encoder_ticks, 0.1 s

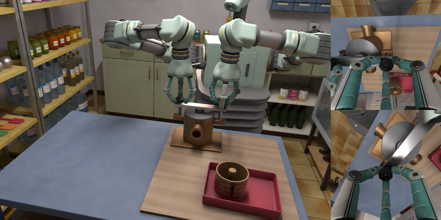R joints 123 54 -97 119 -102 117 -152, 386 -246 1056, 0 4 -100, 100 -3 0, 30, tips 0 -23 148, 20 11 147, -19 11 146. L joints 111 0 -84 89 -107 115 163, 406 -100 1056, -1 -4 -100, -34 94 -4, 30, tips 0 23 147, 19 -11 148, -21 -12 148. Torso joints 295. Base. Camera 1276 -262 1446, -90 -4 -44, -5 100 3
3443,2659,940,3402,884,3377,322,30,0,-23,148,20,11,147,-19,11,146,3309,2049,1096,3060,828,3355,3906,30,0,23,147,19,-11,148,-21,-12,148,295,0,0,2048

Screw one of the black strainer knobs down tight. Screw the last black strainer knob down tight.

3427,2661,961,3401,873,3390,588,12,0,4,131,-11,-6,124,10,-6,125,3322,2050,1077,3062,852,3331,3646,12,0,-1,136,-5,3,132,6,3,131,295,0,0,2048
